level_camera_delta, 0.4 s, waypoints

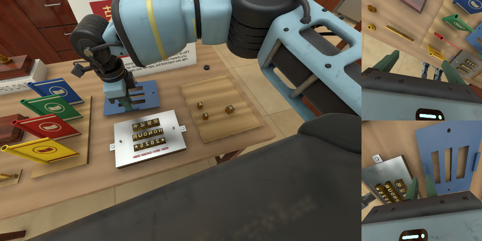R -174 364 290, 0 100 0, -21 0 98, 19. L -437 194 105, 0 100 0, 85 0 53, 110. Base. Head -20 58. Camera 427, 0 85 53, 100 0 0

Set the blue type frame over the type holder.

R496511512501500500500 L501500500500501500500 B500500500 E500500
